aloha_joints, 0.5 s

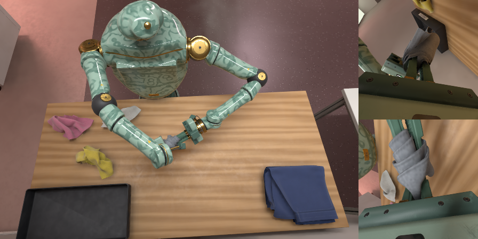R joints 113 -13 -113 44 -86 120 -106, 495 56 194, -39 -2 -92, 82 44 -35, 12. L joints 66 67 -74 125 136 -10 162, 479 111 212, 43 -89 -16, 61 42 -68, 8. Torso joints 279. Base. Camera 719 122 1108, -36 2 -93, 5 100 0
[1.148, 1.172, -1.287, 2.173, 2.374, -0.170, 2.827, 0.07, 1.967, -0.219, -1.979, 0.759, -1.506, 2.096, -1.850, 0.11, 0.279, 0.000, 0.000, 0.000]

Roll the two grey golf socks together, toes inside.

[1.108, 1.192, -1.239, 2.183, 2.383, -0.197, 2.783, 0.08, 1.968, -0.218, -1.979, 0.760, -1.506, 2.095, -1.850, 0.06, 0.279, 0.000, 0.000, 0.000]
